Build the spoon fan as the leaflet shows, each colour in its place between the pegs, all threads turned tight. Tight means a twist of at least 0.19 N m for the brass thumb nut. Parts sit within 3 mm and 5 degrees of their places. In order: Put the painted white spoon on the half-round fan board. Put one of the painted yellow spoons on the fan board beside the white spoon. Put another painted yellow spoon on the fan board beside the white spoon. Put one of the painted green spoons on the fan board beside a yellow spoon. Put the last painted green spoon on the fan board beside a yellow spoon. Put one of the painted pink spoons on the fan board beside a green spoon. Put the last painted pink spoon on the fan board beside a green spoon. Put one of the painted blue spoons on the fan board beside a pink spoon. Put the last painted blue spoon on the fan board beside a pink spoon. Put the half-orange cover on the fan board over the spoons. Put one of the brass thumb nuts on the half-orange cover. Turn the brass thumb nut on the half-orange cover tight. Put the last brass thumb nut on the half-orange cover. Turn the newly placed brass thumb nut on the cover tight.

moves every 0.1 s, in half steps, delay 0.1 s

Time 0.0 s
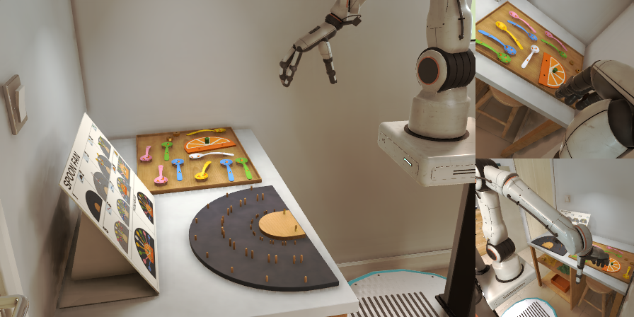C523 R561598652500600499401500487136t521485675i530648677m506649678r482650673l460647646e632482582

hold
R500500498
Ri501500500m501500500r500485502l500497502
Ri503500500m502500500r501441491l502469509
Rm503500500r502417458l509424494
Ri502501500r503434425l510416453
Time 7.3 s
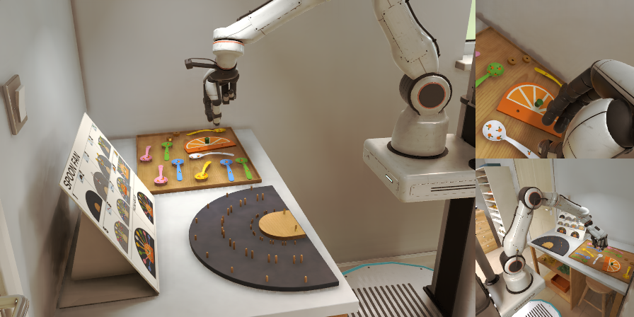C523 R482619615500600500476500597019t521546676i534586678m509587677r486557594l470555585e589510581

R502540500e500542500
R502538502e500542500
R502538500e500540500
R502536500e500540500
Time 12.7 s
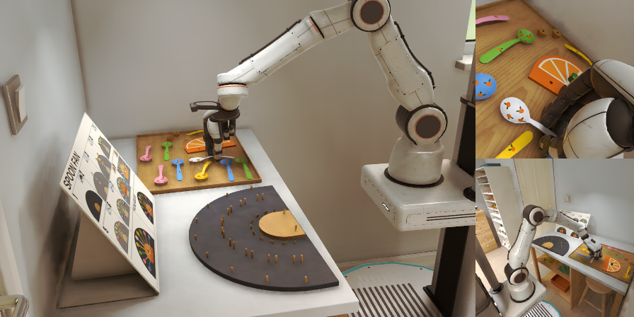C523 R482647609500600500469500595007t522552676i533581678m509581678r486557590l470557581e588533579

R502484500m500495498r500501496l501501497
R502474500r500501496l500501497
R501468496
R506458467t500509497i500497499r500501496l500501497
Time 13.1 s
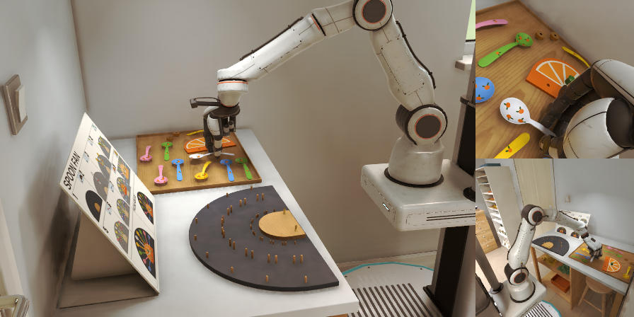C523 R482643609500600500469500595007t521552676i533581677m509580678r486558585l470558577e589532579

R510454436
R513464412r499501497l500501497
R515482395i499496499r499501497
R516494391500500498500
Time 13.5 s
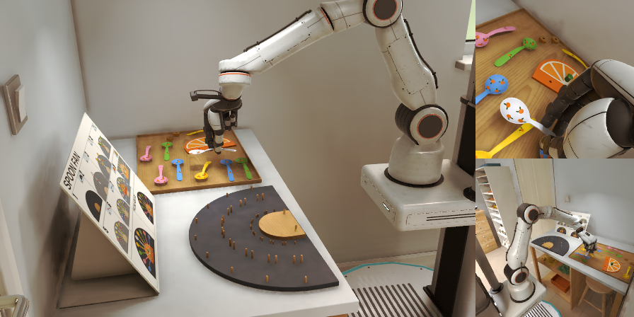C523 R484635594499600500469499595007t521552676i534581678m509580678r486559581l469560573e594530576

R516498387r500502499l500500499
R516500391
R516500391
R516500389
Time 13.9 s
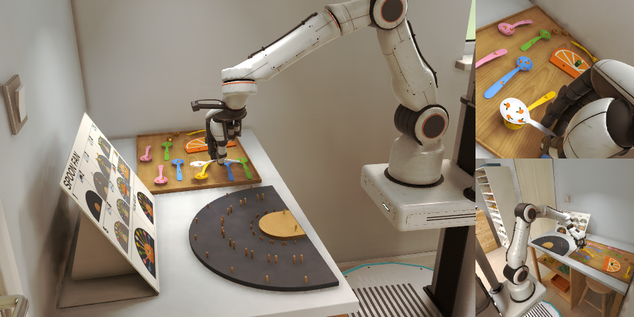C523 R487634570499600501469499595007t521552676i533581678m509580678r486561580l469560572e594530568

R516502389
R516500391
R516500391
R516500391
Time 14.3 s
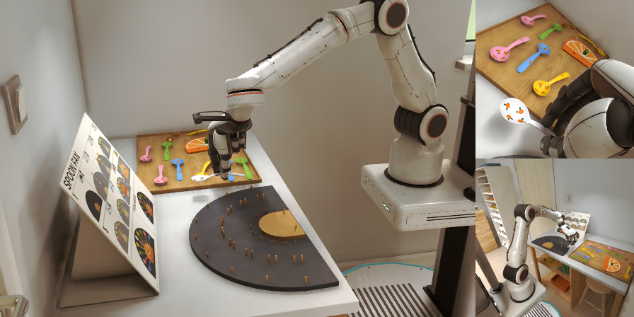C523 R491634546500600501469499595007t521552676i533581678m509580678r486561580l468560572e592533560

R514500391
R514500391
R516500391
R516502393
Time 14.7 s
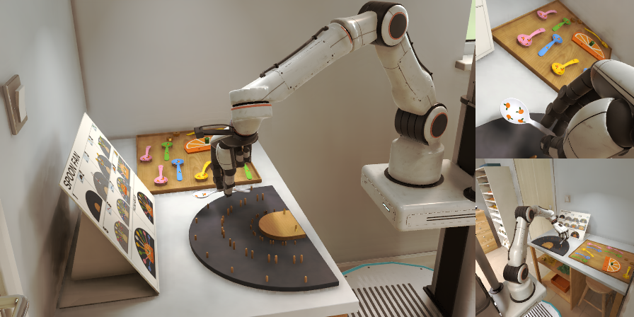C523 R494634521500600501469499595007t521552676i533581678m509580678r486561580l468560572e590538550

R515504395
R513508399
R513512414
R510518436
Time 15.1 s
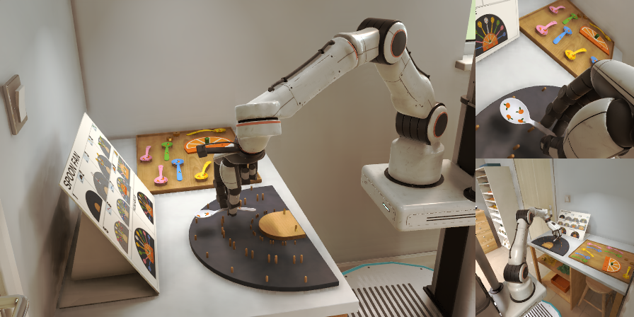C523 R497636499500600501469499595007t521552676i533581678m509580678r486561580l468560572e586546538

R507522459
R502514484498502500500
hold
hold
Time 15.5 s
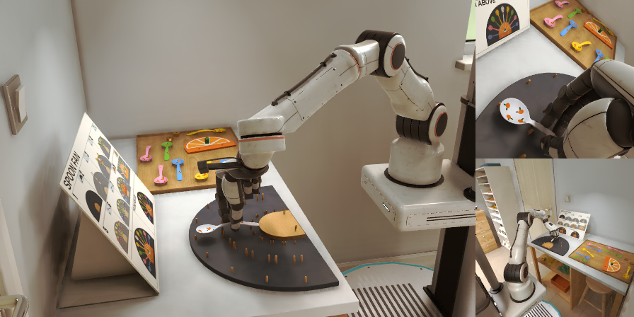C523 R498639491500600501470499595007t521552676i533581678m509580678r486561580l469560572e585552532

hold
R503498508498498500500
R504498512
R503504510
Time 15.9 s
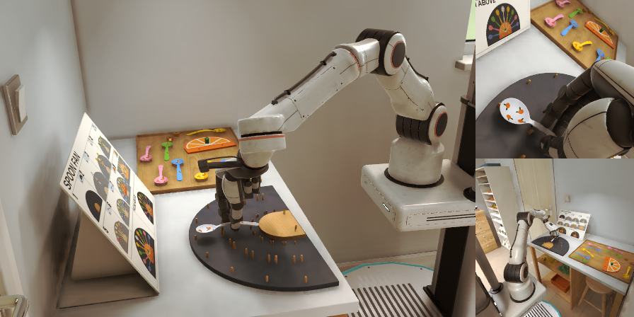C523 R499639492500600500469500595007t521552676i533581678m509580678r486561580l468560572e585550533

R503514506
R502516502
R500512502
R500510502
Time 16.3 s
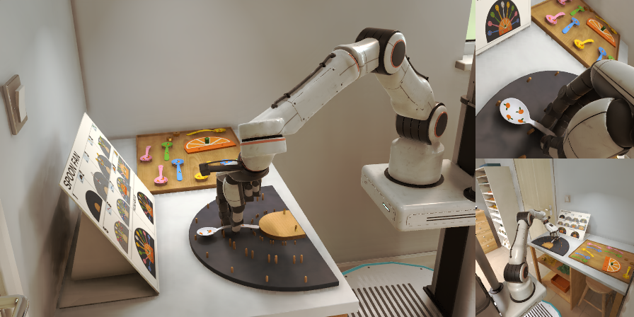C523 R499642492500600500469500595007t521552676i533581678m509580678r486561580l468560572e585551533

R502508502
hold
hold
hold
Rt500504499i500498499m500497499
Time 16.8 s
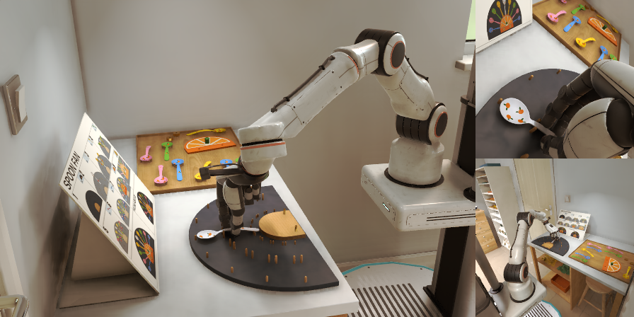C523 R499644492500600500469500595007t521552676i533581678m509580678r486561580l468560572e585551532

Rt500499500i500499500m500499500
Ri500501500m500501500
Rt500499500i500502500m500502500
Rt500499500i500503500m500503500
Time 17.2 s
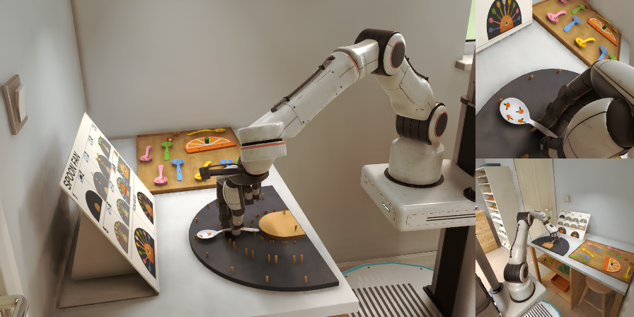C523 R499644492500600500469500595010t521550676i534582678m509581678r486561580l469560572e585551532

hold
Ri500501500m500502500r500499502l500499502
Rt500499500l501497504
R501494504r500497508l501497508
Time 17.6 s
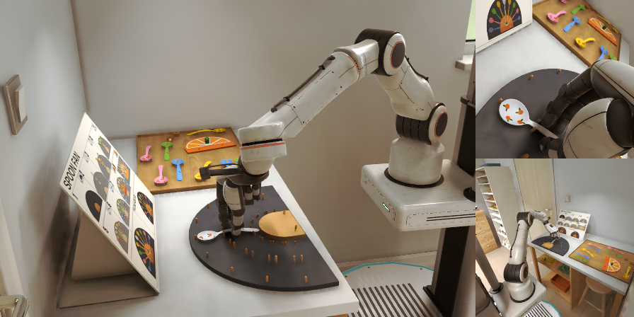C523 R499644492500600500469500595013t521550676i534584678m509584678r486560581l468559573e585551532

R501488504r500498506l501499504
R502480502l501500502
R502472502r500500503l501500502
R494464519
